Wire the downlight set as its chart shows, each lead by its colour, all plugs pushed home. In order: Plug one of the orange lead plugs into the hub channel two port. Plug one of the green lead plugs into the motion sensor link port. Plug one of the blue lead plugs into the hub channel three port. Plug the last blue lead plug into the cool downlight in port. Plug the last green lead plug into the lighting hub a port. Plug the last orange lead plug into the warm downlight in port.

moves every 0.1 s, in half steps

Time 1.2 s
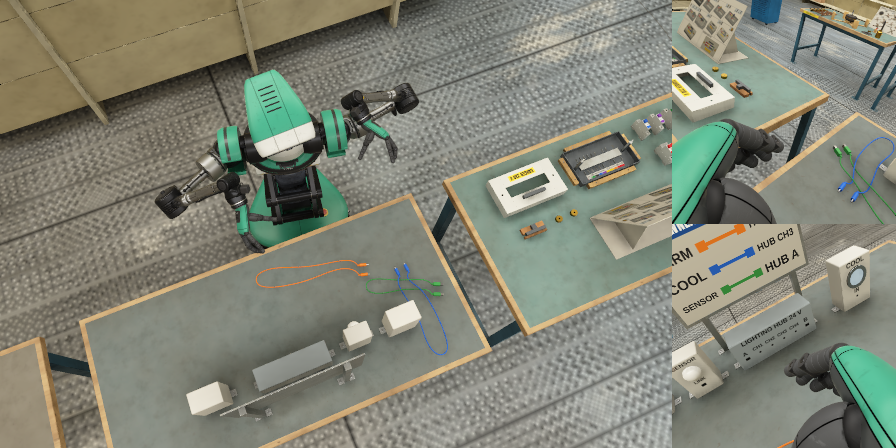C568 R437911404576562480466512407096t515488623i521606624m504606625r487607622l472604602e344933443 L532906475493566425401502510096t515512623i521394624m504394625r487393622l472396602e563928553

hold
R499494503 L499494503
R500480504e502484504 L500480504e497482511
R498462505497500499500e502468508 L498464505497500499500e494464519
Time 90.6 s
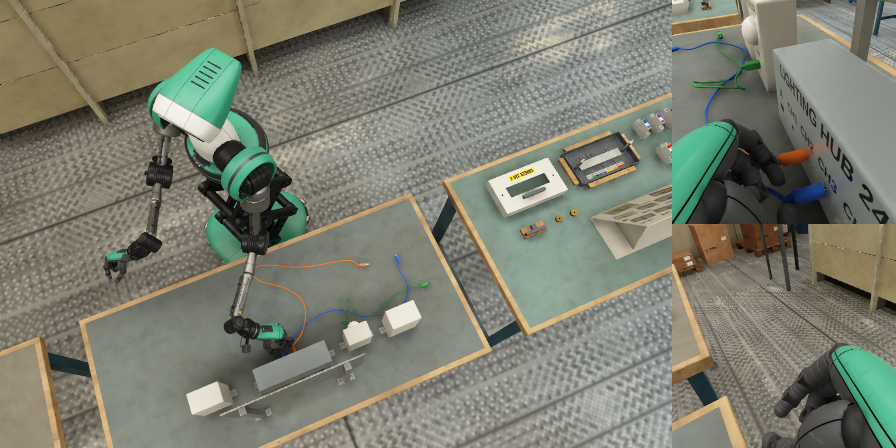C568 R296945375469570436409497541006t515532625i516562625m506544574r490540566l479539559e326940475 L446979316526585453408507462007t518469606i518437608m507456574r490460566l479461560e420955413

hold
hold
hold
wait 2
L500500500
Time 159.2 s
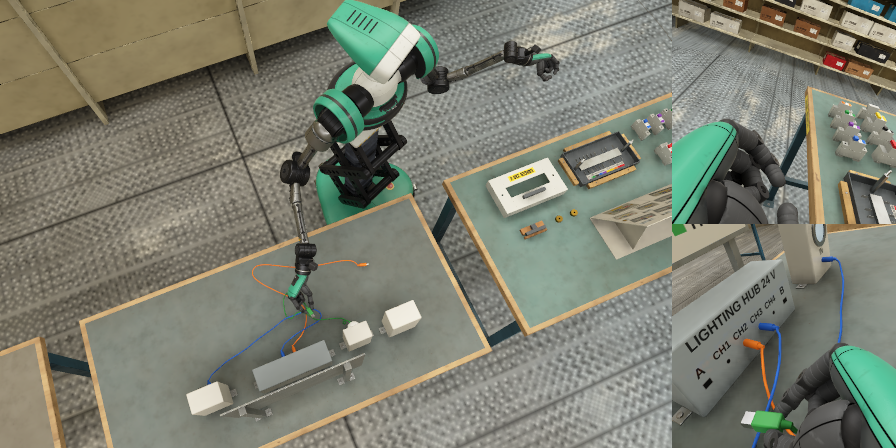C568 R469971352542563435416500446002t515535624i516560625m507545563r490543556l478542551e455948482 L711924575558558442429500429006t518468606i518438608m506457574r490460566l478461560e604955596

R488516468497540499500
R489516470496536500500t503511497
R495510482497524499500
R499504494
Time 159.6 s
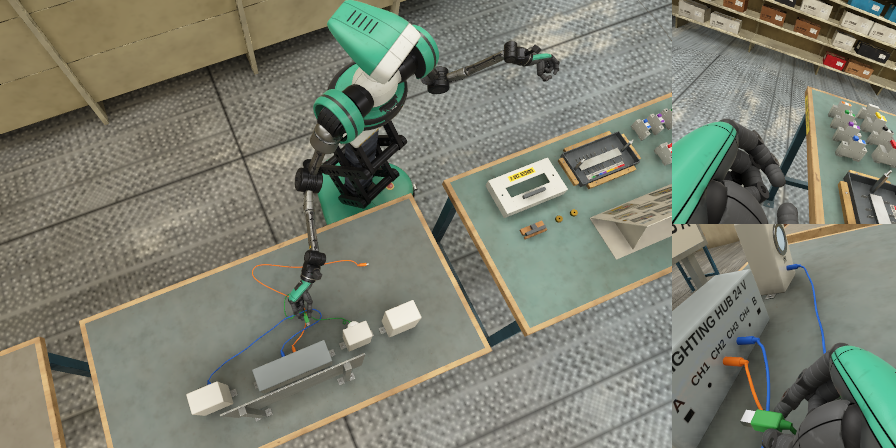C568 R467973346529561426407500464003t516535624i516560625m507545563r490543556l478542551e469953476 L711924575558558442429500429006t518468606i518438608m506457574r490460566l478461560e604955596

hold
Rt500512497
hold
hold
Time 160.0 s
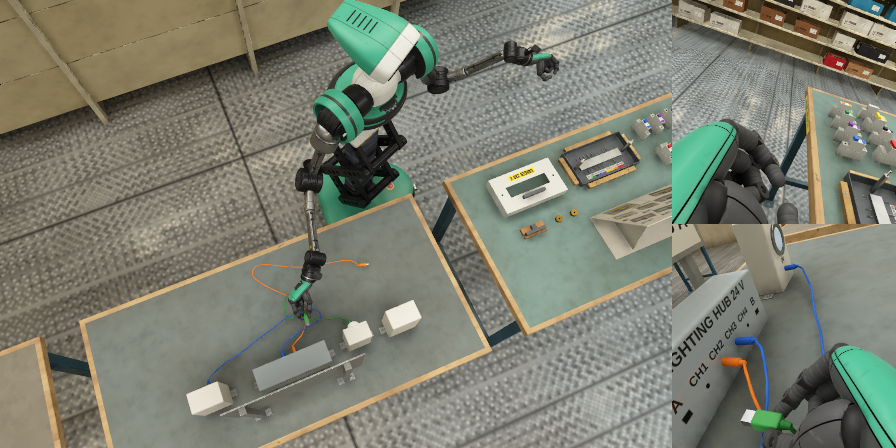C568 R467973346528561426407500464002t516535625i516560625m507545563r490543556l478542551e469953476 L711924575558558442429500429006t518468606i518438608m506457574r490460566l478461560e604955596

R511500474500498504500t501514495i502487496
R522502448499494507500
R527502431499492507500i502486496e517470437
R526504437501492506500i503485495
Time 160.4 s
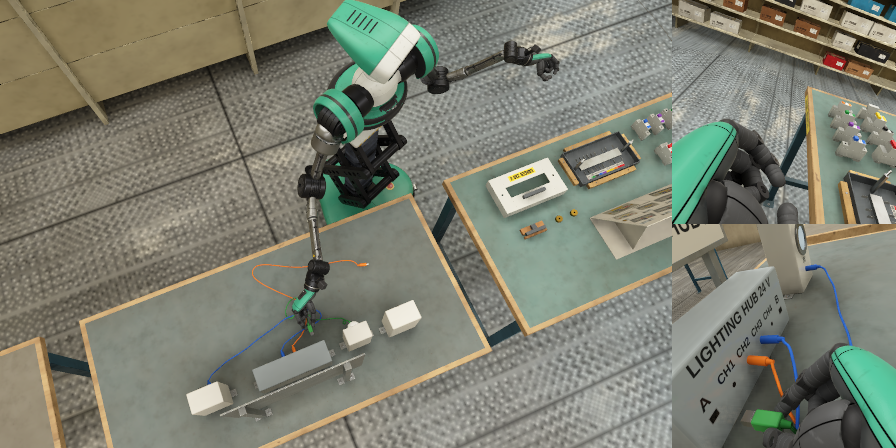C568 R471974336529562427408496461002t516536624i515560626m507545563r490543556l478542551e472950468 L711924575558558442429500429006t518468606i518438608m506457574r490460566l478461560e604955596

R515500460
hold
hold
hold
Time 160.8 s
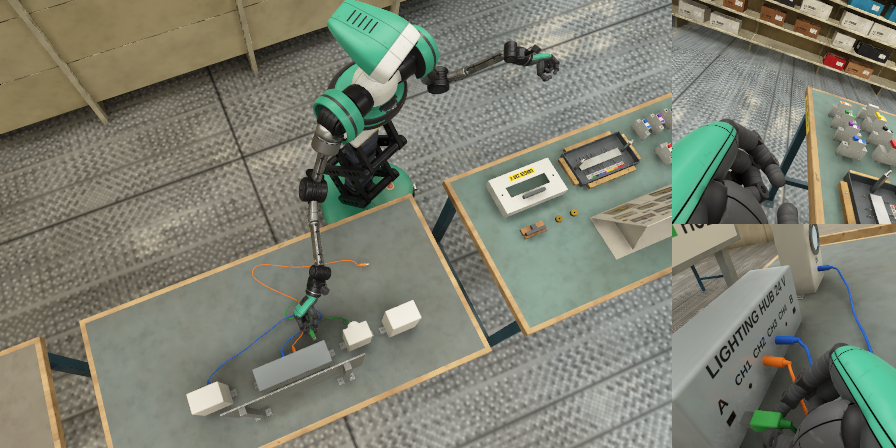C568 R473974333529563428409495459002t516535624i517560626m507545563r490543556l478542551e474947463 L711924575558558442429500429006t518468606i518438608m506457574r490460566l478461560e604955596

hold
hold
R506508490501506497500
R511512483499512494500
R510510485500510496500
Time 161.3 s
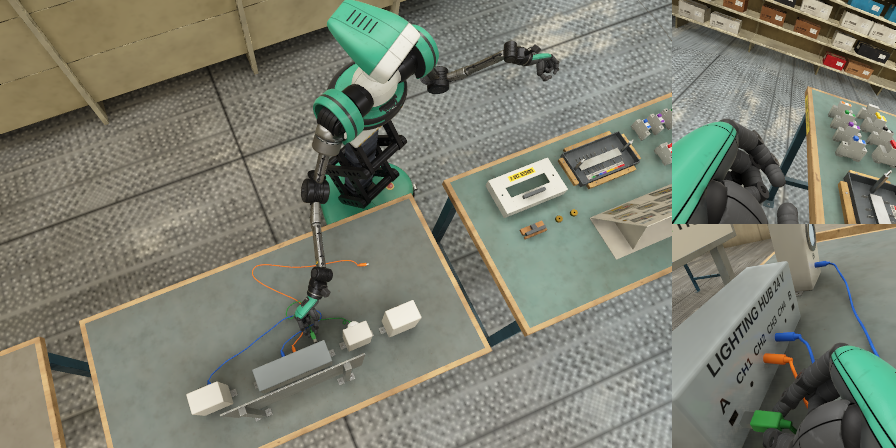C568 R474975331527562427407497463002t516535624i517560626m507545563r490543556l478542551e477947461 L711924575558558442429500429006t518468606i518438608m506457574r490460566l478461560e604955596

hold
hold
hold
R500498500
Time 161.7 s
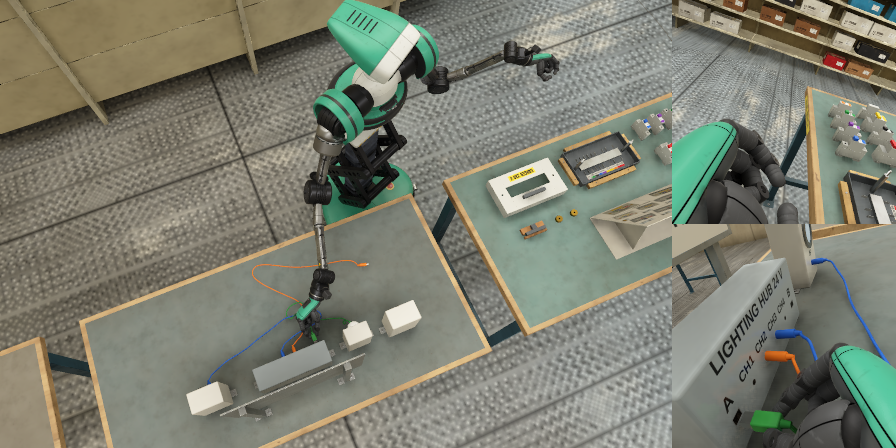C568 R474976330526562426406498465002t516535624i517560626m507545563r490543556l478542551e478946460 L711924575558558442429500429006t518468606i518438608m506457574r490460566l478461560e604955596

hold
R502498499
R501496497500502500500
R503496494
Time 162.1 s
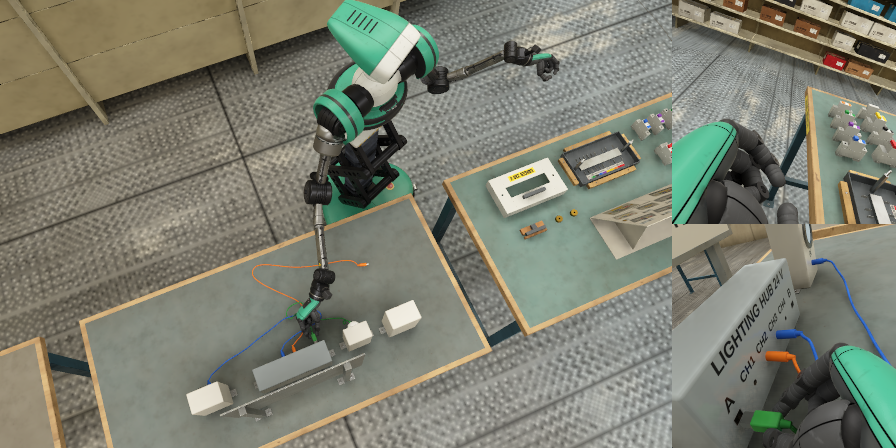C568 R474975330526562426406498465002t516535624i517560626m507545563r490543556l478542551e478946460 L711924575558558442429500429006t518468606i518438608m506457574r490460566l478461560e604955596

R505498493
R504498491
R504498491
R506498490
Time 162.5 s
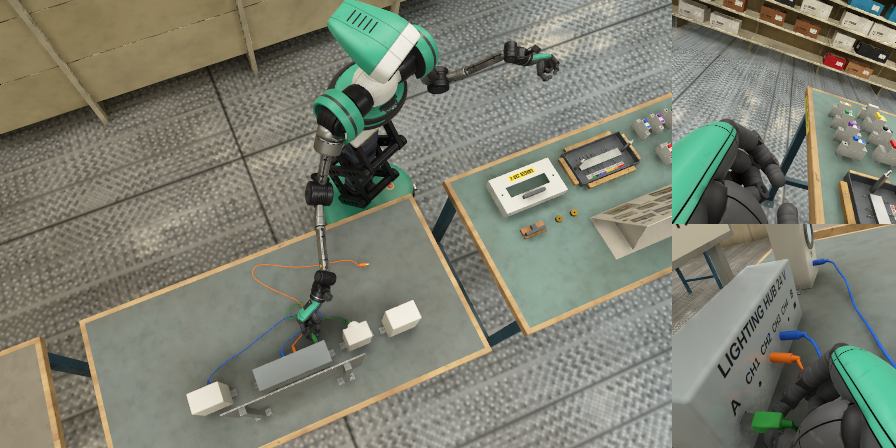C568 R475975329526562426406498466002t514536624i517560626m507545563r490543556l478542551e480945458 L711924575558558442429500429006t518468606i518438608m506457574r490460566l478461560e604955596

R508500489
R508500489t504513496
hold
Rt506512496
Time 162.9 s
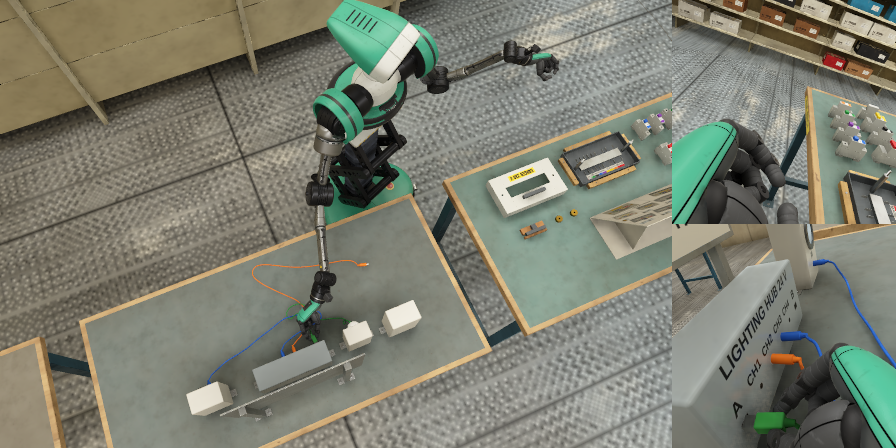C568 R475975328525562426406498466001t513536624i516561626m507545563r490543556l478542551e480945457 L711924575558557442429500429006t518468606i518438608m506457574r490460566l478461560e604955596

hold
hold
R511500492502508495500
R514500493503516489500t507511497i501485495
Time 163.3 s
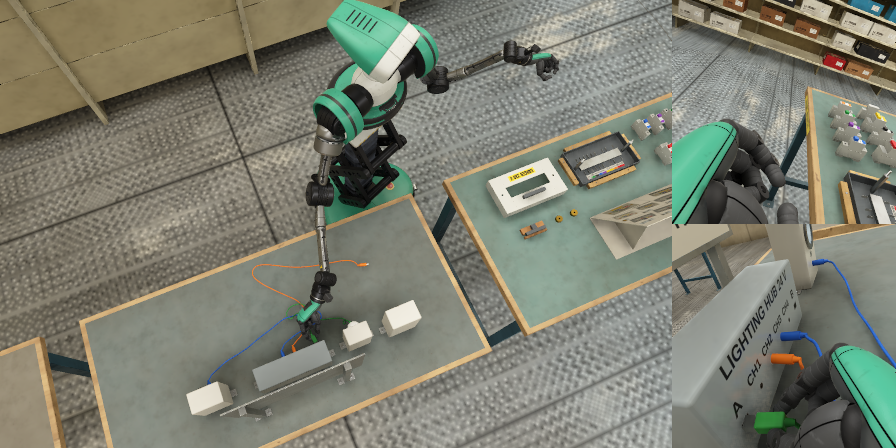C568 R475975328525562426405499468001t513537623i516561626m507545563r490543556l478542551e481944456 L711923575558557442429500429006t518468606i518438608m506457574r490460566l478461560e604955596

R515500494504518486500
R510502497505518488500
R508500494503512492500
hold
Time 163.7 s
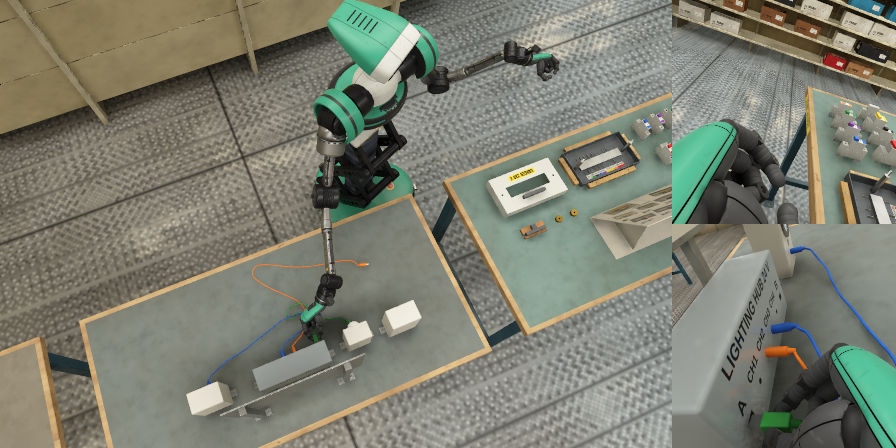C568 R477975327521563425403507479002t516536624i515561626m507545563r490543556l478542551e486943454 L711924575558558442429500429006t518468606i518438608m506457574r490460566l478461560e604955596

R503500492
R503500494
hold
hold
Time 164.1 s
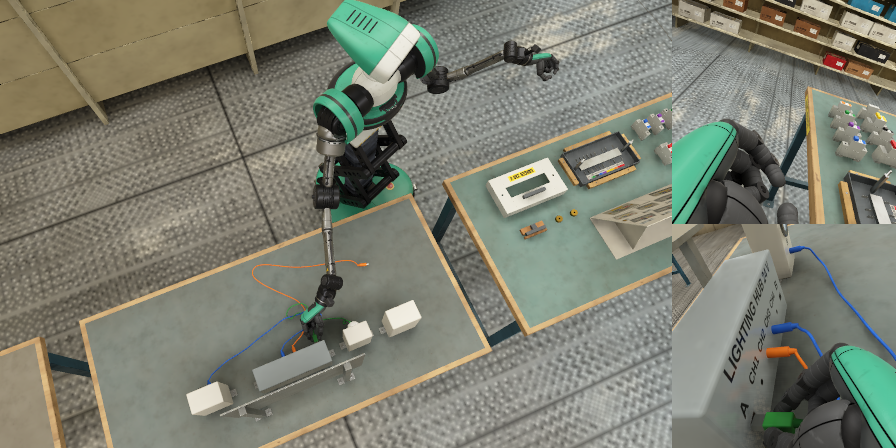C568 R477975327521563425402508479001t516536624i515560626m507545563r490543556l478542551e486942453 L711924575558557442429500429006t518468606i518438608m506457574r490460566l478461560e604955596

hold
hold
R501500502
R499500507
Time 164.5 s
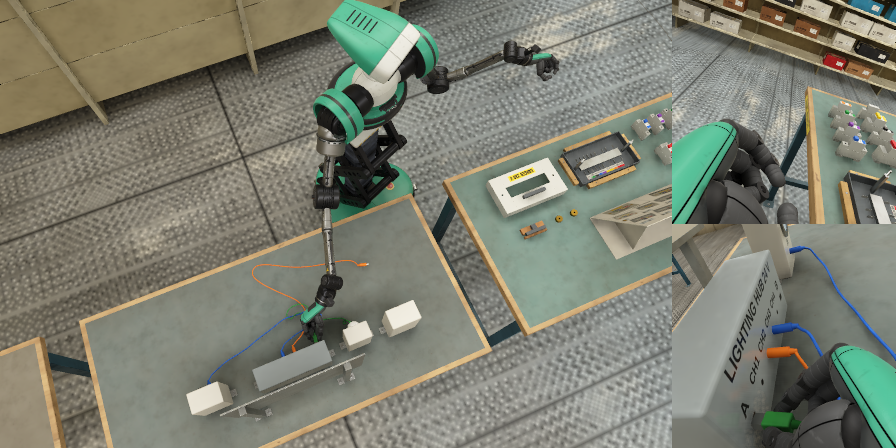C568 R477975327521562425402508479001t518536624i515560626m507545563r490543556l478542551e486943453 L711924575558558442429500429006t518468606i518438608m506457574r490460566l478461560e604955596

R496500514t500512496
R491498518
R483500536
R479500550
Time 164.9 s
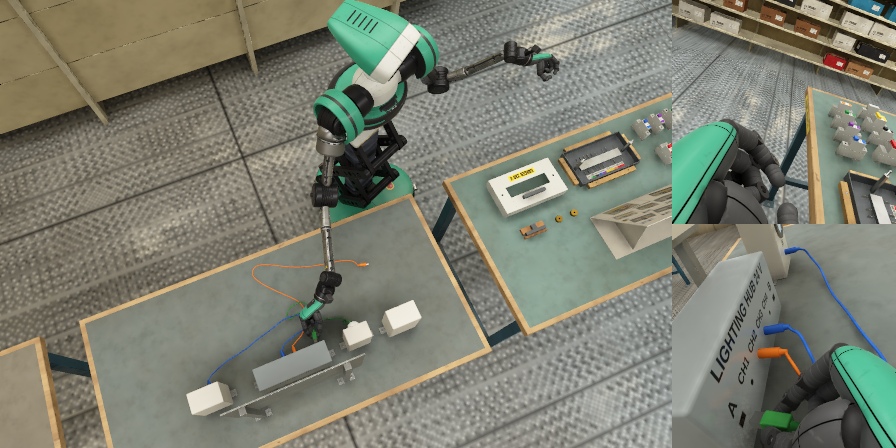C568 R475975331521563425402508479001t518535624i516559625m507545563r490543556l478542551e484946458 L711924575558558442429500429006t518468606i518438608m506457574r490460566l478461560e604955596

R483500541
hold
Rt498513496
hold
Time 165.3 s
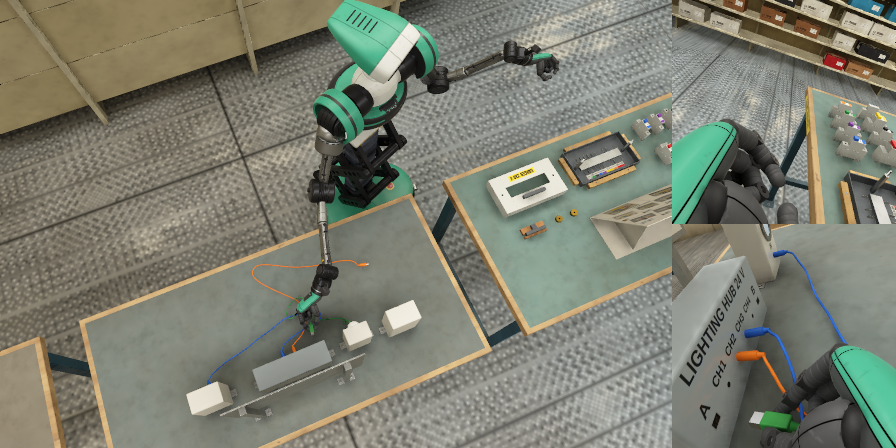C568 R473975336521562425402508479002t518535624i516559625m507545563r490543556l478542551e482950463 L711924575558558442429500429006t518468606i518438608m506457574r490460566l478461560e604955596

R498496501503500501500
R481478512510498502500e476496501
R466460525515496503500
R461464541520498508500
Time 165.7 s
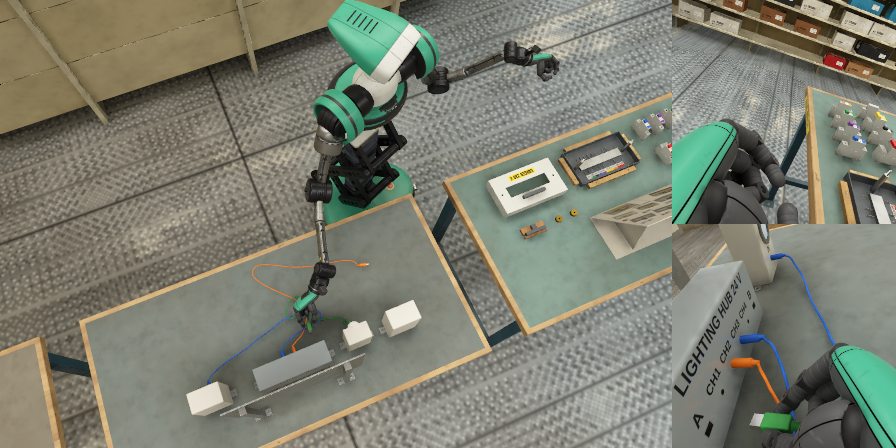C568 R470971339521567429403508479002t516535625i516559625m507545563r490543556l478542551e478949463 L711924575558558442429500429006t518468606i518438608m506457574r490460566l478461560e604956596

R466486552519504510500
R479520550516510514500
R489542540512514514500
R499536523506510511500
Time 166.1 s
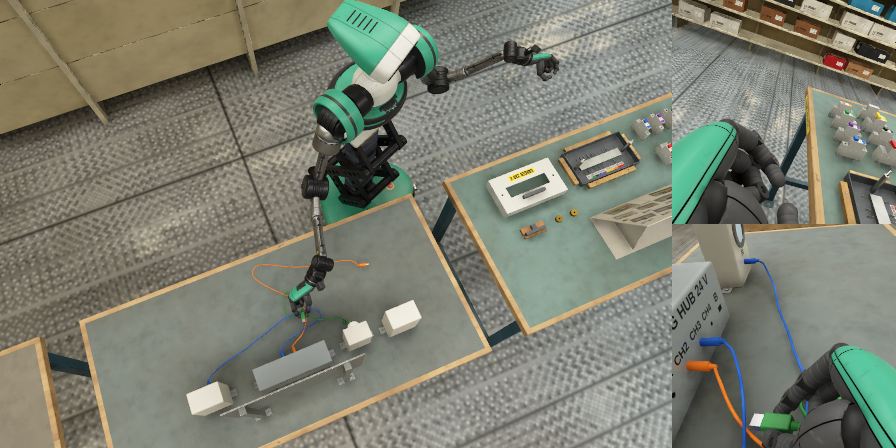C568 R465974348511576436401502485002t516535625i516559625m507545563r490543556l478542551e476951468 L711924575558558442429500429006t518468606i518438608m506457574r490460566l478461560e604956596

hold
R500502500500502500500
hold
R500500500
